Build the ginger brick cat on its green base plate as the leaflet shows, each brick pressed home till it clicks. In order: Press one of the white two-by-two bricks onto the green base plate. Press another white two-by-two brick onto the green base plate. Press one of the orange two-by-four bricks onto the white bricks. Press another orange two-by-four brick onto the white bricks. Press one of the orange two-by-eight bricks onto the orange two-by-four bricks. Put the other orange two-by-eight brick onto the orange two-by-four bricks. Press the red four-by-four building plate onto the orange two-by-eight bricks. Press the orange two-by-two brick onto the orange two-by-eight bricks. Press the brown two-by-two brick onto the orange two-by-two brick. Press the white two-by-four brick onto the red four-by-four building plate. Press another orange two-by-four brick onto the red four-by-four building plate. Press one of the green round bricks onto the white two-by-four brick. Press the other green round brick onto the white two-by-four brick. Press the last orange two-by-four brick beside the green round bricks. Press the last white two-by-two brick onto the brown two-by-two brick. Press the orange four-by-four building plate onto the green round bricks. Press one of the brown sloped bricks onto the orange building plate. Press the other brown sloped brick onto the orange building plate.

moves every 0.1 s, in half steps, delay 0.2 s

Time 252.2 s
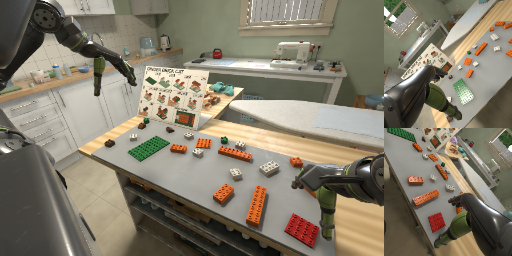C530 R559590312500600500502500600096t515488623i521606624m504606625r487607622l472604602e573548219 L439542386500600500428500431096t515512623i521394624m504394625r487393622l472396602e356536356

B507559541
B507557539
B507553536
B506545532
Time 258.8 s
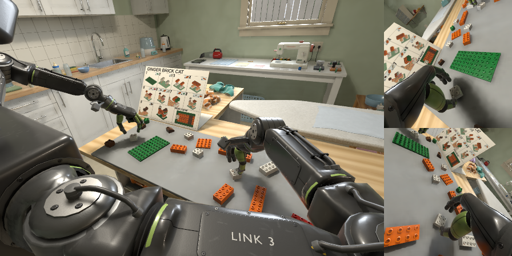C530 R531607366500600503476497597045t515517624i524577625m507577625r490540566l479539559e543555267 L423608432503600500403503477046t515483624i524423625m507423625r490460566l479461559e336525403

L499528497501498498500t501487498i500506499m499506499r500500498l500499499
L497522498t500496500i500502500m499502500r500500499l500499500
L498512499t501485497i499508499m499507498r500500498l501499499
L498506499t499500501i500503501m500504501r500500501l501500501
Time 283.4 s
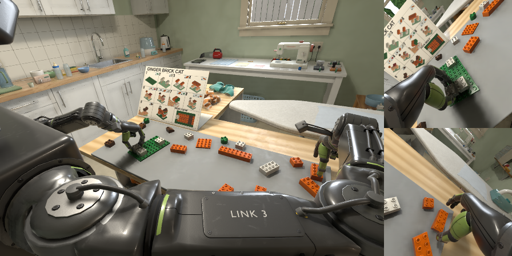C530 R599608364501600502547498588077t515501625i524593625m506593625r490541566l479540559e545556280 L434612407501600503433503426025t515474624i524434625m507434625r490457556l478458551e345588403

L503502499
L499502497
L496502495
Lt506463484m498518492
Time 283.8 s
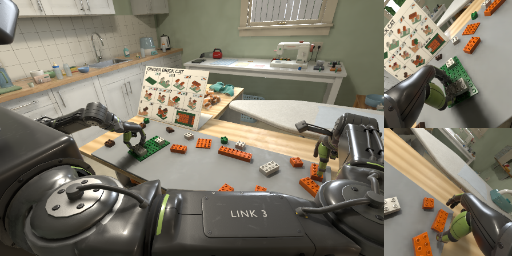C530 R599608364501600502547498588077t515501625i524593625m506593625r490541566l479540559e545556280 L435613407501600503435503424025t515474624i524435625m507434625r490457556l478458551e347589404

L497500498
L500500500
L498502499
L497502498
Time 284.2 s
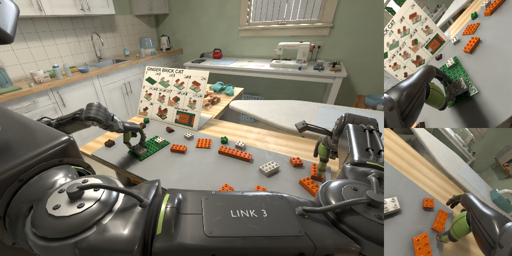C530 R599608364501600502547498588077t515501625i524593625m506593625r490541566l479540559e545556280 L435613406501600503435503424025t515474624i523434625m506434625r490457556l478458551e347589404

L497508498
L497514498
L496518499496498502500
L496518499
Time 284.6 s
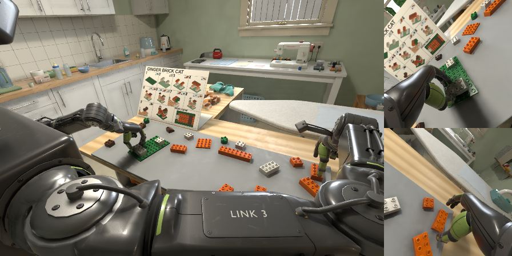C530 R599608364501600502547498588077t515501625i524593625m506593625r490541566l479540559e545556280 L435613406502600504435504424025t515474624i523435625m505434625r490457556l478458551e347589403

L497518498500500500500
L495518497502500497500
Lt505462484i498518494
L497518498496500502500
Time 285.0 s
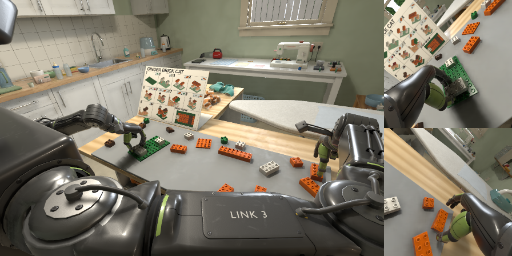C530 R599608364501600502547498588077t515501625i524593625m506593625r490541566l479540559e545556280 L435614406502600504435504424025t514475624i523435625m505434624r490457556l478458551e347590403

hold
hold
L497510498t503471490i498514495m500513495e499496502
L497502498t501490498i499505499m500505499
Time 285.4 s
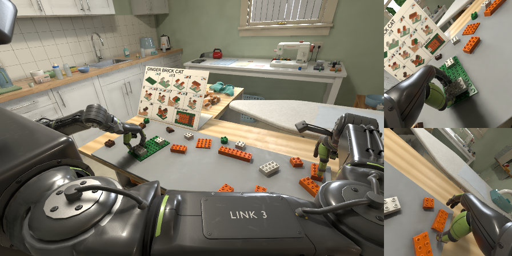C530 R599608364501600502547498588077t515501625i524593625m506593625r490541566l479540559e545556280 L435614406502600503435504424025t514474624i523435625m505434624r490457556l478458551e346590403

L496500499t500501500i500499500m500499500
L497500498t500503500i500497500m500497500
L497496498t500504500i500495500m500495500
L497488498t500509500i500489500m500489500r500502504l501502503
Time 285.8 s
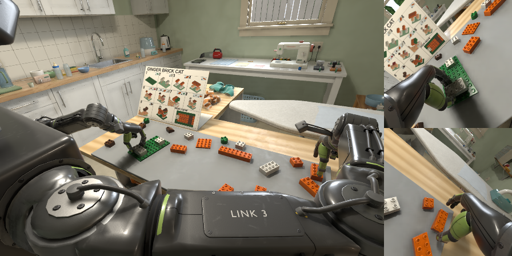C530 R599608364501600502547498588077t515501625i524593625m506593625r490541566l479540559e545556280 L435614406502600503435503424028t514476624i523434625m506433625r490457556l478458551e346589404

L502468501t501507500i501491500r500501503l500501503
L511452505t501504500i501495500m500495500r500502507l500501504
L541450518500504500500r500501504l500501502
L571456532500508500500l501502504
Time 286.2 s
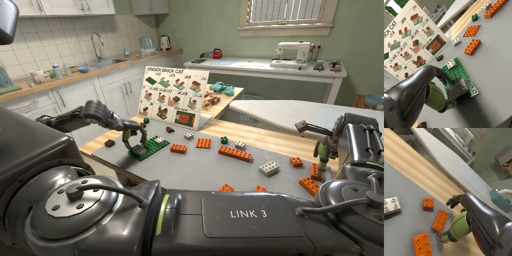C530 R599608364501600502547498588077t515501625i524593625m506593625r490541566l479540559e545556280 L435611406502600503435503424045t514483624i523424625m506423625r490458558l478459553e348588405

L589476537500510500500r500500502l501501504
L596494540500510500500t500499500r500500502
L598504541501510498500r500500502
L595504541501508498500r500500502
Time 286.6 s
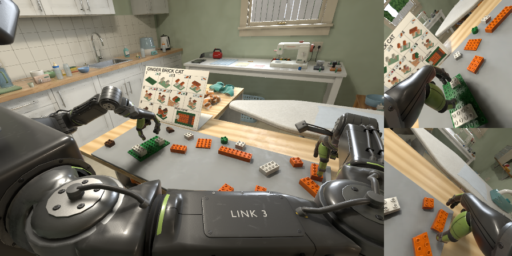C530 R599608364501600502547498588077t515501625i524593625m506593625r490541566l479540559e545556280 L453602413501600502431502428046t515484624i524423625m506423625r490459563l478461558e363585409

L595504541503508499500
L595506541503510499500r500501501
L586510537501508498500
L571514532502506497500e557484491
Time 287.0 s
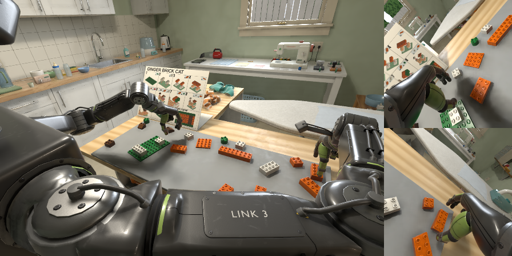C530 R599608364501600502547498588077t515501625i524593625m506593625r490541566l479540559e545556280 L475603423501600502426502433046t515483624i524423625m506423625r490459565l478461559e382583410

L544516521502504497500
L522514510
L505510503
L497504501
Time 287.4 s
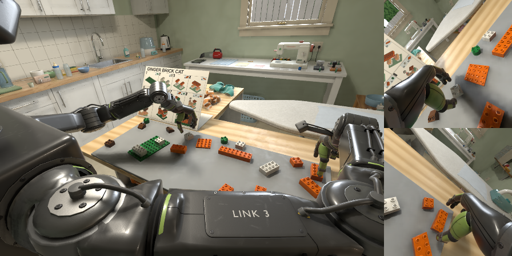C530 R599608364501600502547498588077t515501625i524593625m506593625r490541566l479540559e545556280 L489607429501600502423502436046t515483624i524423625m506423625r490460566l479461559e395580408

hold
hold
hold
L498512499
L497524501t500497500i500503500m501503500
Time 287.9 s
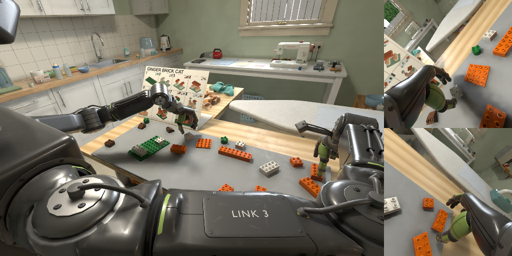C530 R599608364501600502547498588077t515501625i524593625m506593625r490541566l479540559e545556280 L489608429502600502423503436046t515483624i524423625m506423625r490460566l479461559e395581408

L496528499500502500500t501491499i499504500
L496524499t500497500i500503500
L497516498t501489498i499506499m500505499r500500499
L498508499t499498501i500504500m500504501r500500501
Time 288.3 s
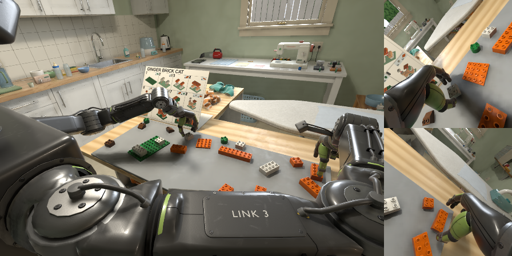C530 R599608364501600502547498588077t515501625i524593625m506593625r490541566l479540559e545556280 L489612429502600502423503437041t515480624i524425625m506425625r490460566l479461559e394583407

Li500504500m500504501
L498500499t499505501i500498501m500503501r500500501
Lm500505500
Lm500505500
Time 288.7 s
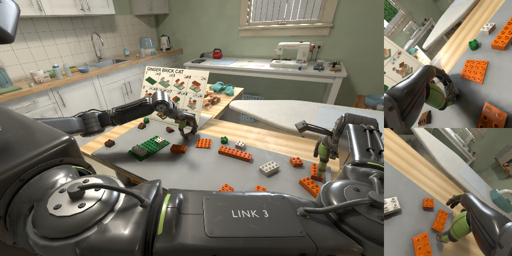C530 R599608364501600502547498588077t515501625i524593625m506593625r490541566l479540559e545556280 L489615429502600502422503437031t515475624i523430625m506429625r490460566l479461559e394584406

L496494499m500505500
L494488498m500505500
L484472499500498500500m500503500
L466458496500496500500t501484497i500508498m499506497r500499498l500500499
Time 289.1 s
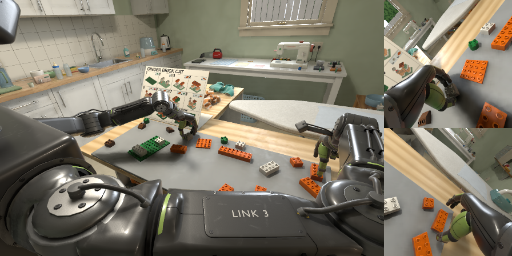C530 R599608364501600502547498588077t515501625i524593625m506593625r490541566l479540559e545556280 L489615429502600502422503437034t515479624i523428626m507434626r490460566l479461559e394584406

L435456492500494500500t503469491i499515496m499512494r500500497l500500497
L406462489500490500500t504460485i498520494m499518491l501500497
L391472488500488500500t503464486i498516495m499520490r500500497
L387482488498488499500t503464486i498517495m499522490r500500497l501499498
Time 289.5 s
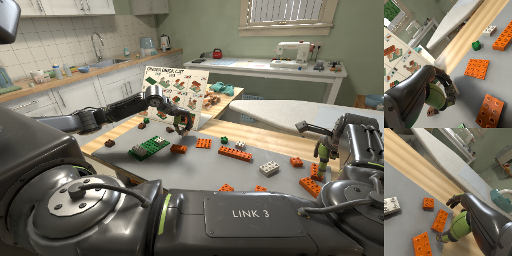C530 R599608364501600502547498588077t515501625i524593625m506593625r490541566l479540559e545556280 L484609428502600503424503436028t515477624i523432625m506435626r490460565l478461559e388583409

L391498486497488501500t503464485l501499498e407502501
L403512486499488502500m500521490r500500497l500500498
L439532494l500500498
L477546499
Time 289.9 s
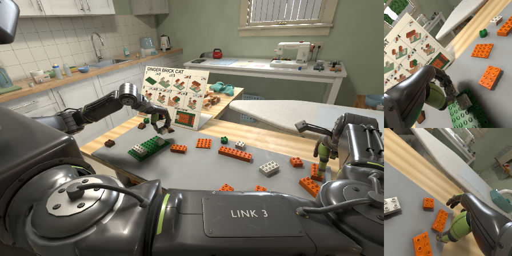C530 R599608364501600502547498588077t515501625i524593625m506593625r490541566l479540559e545556280 L458604425503600503430504428026t516475624i523434625m505436625r490460561l479460555e367584410

L494538498r500499497l500499498
L497520501
L497508501
hold
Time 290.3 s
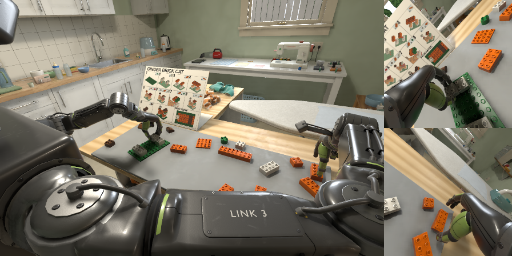C530 R599608364501600502547498588077t515501625i524593625m506593625r490541566l479540559e545556280 L450612424502600503433503426025t516475624i523434625m506436625r490460559l479460553e359587408

Lt502463485r500499499l500499499
hold
hold
R498510499 L498500499499504502500r499499499
R498522499m500499500 L499498497499508502500
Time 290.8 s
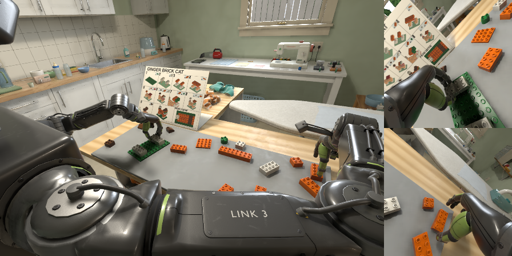C530 R599608364501600502547498588077t515501625i524593625m506593625r490541566l479540559e545556280 L450613425502600503433504426025t516475624i523434625m506436625r490459557l478458551e359588407

R498524499t500509500i499495500m500495500r500500499l500500499 L503498499500512500500
R497520498t500503500i500497500m500497500r500499500l500499500e501500503 L504500501500512500500
R497514498t500514500i499493500m500493500r500500498l500500499 L501502498500508500500
R498506499t500503500i500496500r500499500l500500501 L498502496
